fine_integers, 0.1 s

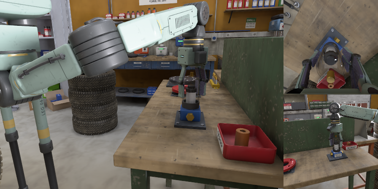R 681 310 987, 0 0 -100, 61 79 0, 68. Camera 826 -339 1157, -44 86 -27, 89 45 -2
68068,30963,98681,-10086,-29743,20,6771

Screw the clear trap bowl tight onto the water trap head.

68074,30981,98753,-9612,-29938,78,6772
